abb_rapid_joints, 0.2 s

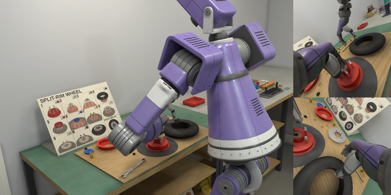R joints 67 51 -81 105 48 -52 32, 443 -152 81, -12 -7 -99, 86 49 -14, 65, tips 15 6 124, 21 87 125, 4 87 125, -12 88 121. L joints 37 44 -72 123 -6 -43 58, 348 3 83, 22 -26 -94, -78 53 -33, 0, tips 21 -45 80, 18 -48 125, 6 -44 74, -10 -40 66. Torso joints 516. Base. Camera -591 967 709, 69 -65 -31, -70 -71 -5
T_ROB_R: MoveAbsJ [67.1,50.9,-81.2,104.9,48.1,-51.9,32.0], vmax, fine, tool0;
T_ROB_R: g_MoveTo 65.5;
T_ROB_R: Set_thumb [15.0,6.5,124.1];
T_ROB_R: Set_index [20.7,86.9,125.4];
T_ROB_R: Set_middle [4.1,86.9,125.2];
T_ROB_R: Set_ring [-12.5,88.3,121.3];
T_ROB_L: MoveAbsJ [36.6,44.0,-72.2,122.5,-5.8,-43.1,58.1], vmax, fine, tool0;
T_ROB_L: g_MoveTo 0.0;
T_ROB_L: Set_thumb [21.1,-44.5,80.1];
T_ROB_L: Set_index [17.5,-48.0,124.6];
T_ROB_L: Set_middle [6.1,-43.6,74.2];
T_ROB_L: Set_ring [-10.3,-40.2,66.3];
Set_torso [515.9];
Set_base [0.0,0.0,0.0];

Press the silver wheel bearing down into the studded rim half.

T_ROB_R: Set_thumb [15.2,6.4,124.1];
T_ROB_R: Set_index [20.7,87.1,125.4];
T_ROB_R: Set_middle [4.1,87.1,125.2];
T_ROB_L: MoveAbsJ [36.2,43.9,-72.1,122.0,-6.2,-42.6,58.2], vmax, fine, tool0;
T_ROB_L: Set_thumb [21.1,-44.7,79.9];
T_ROB_L: Set_index [17.0,-48.8,125.0];
T_ROB_L: Set_middle [6.0,-43.9,74.2];
T_ROB_L: Set_ring [-10.4,-40.2,66.2];
Set_base [0.0,0.1,0.0];
